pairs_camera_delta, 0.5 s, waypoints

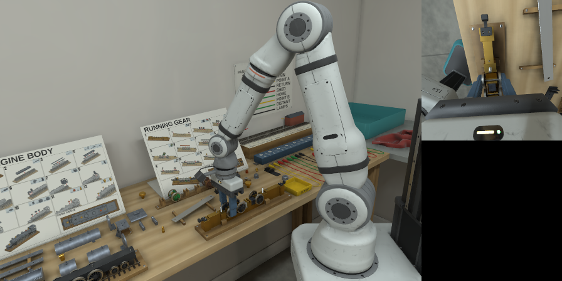R 57 220 872, 9 94 33, -54 -23 81, 38. Base. Camera 1403, -9 -94 -33

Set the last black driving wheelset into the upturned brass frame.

position x=+0 y=+0 z=+0 rotation rx=-0.2 ry=+0.1 rz=+0.1 grip=+15 | base forward=+0 left=+0 turn_left=+0.0
